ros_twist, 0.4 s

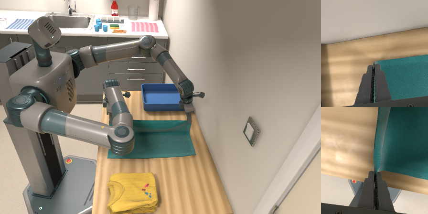R 342 65 896, -8 12 -99, 28 -95 -14, 4. L 782 186 894, 22 17 -96, 29 -95 -10, 4. Base. Camera 704 -914 1798, -7 79 -61, 98 16 8

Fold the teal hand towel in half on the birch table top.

right_twist: {linear: {x: 0.019, y: -0.083, z: 0.004}, angular: {x: 0.09, y: 0.06, z: 0.00}}
right_gripper: {position: 0.003}
left_twist: {linear: {x: 0.021, y: -0.085, z: 0.005}, angular: {x: 0.12, y: -0.10, z: 0.00}}
left_gripper: {position: 0.003}
cmd_vel: {linear: {x: 0.000, y: 0.000}, angular: {z: 0.000}}
